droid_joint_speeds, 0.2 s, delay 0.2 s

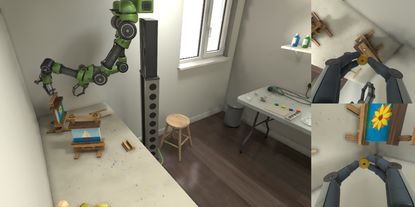R joints -11 -5 104 1 -99 -2, 516 -133 219, 64 15 -76, 74 15 65, 16, tips 0 -16 145, 12 16 146, -12 16 146. L joints -8 27 85 24 -80 144, 663 88 346, -1 -1 -100, 68 -73 0, 16, tips 0 17 145, 12 -15 146, -12 -16 146. Torso joints 810. Base. Camera 284 1533 955, -26 -84 -47, -96 28 1

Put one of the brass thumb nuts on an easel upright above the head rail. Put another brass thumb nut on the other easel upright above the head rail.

[0.02, 0.24, 0.05, 0.52, -0.20, 1.11, 0.99, 0.000, 0.000, 0.000, 0.000, 0.000, 0.000, 0.000, 0.000, 0.000, 0.00, 0.00, -0.02, 0.00, 0.01, -0.01, 1.00, 0.000, 0.000, 0.000, 0.000, 0.000, 0.000, 0.000, 0.000, 0.000, 0.000, 0.000, 0.000, 0.00]
